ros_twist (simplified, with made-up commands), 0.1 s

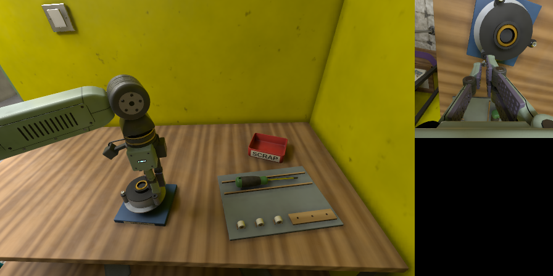R 634 98 119, 0 0 -100, 89 46 0, 7. Base. Camera 359 -165 511, 75 30 -58, 33 -94 -6

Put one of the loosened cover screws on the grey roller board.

twist: {linear: {x: 0.048, y: -0.237, z: 0.026}, angular: {x: 0.00, y: -0.02, z: -0.62}}
gripper: {position: 0.000}
cmd_vel: {linear: {x: 0.000, y: 0.000}, angular: {z: 0.00}}
